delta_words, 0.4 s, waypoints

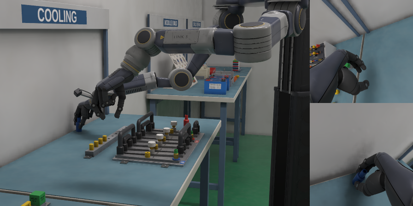R -325 405 1744, -33 94 9, -45 -24 86, 17, tips 15 31 124, 24 63 126, 7 64 125, -10 40 63, -21 39 57. L -131 243 1178, 0 100 0, 97 0 24, 26, tips 15 -26 124, 24 -67 126, 7 -68 126, -9 -40 65, -22 -38 59. Base. Camera 440, 0 18 98, 100 0 0

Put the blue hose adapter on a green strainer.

R right 36 up 46 near 38 ccw 8 close 15t502517495i499492498m500494497r500500495l500500496 L right 0 tipaway 0 open 1t500499500m500500500r500500500l500500500 B500500500
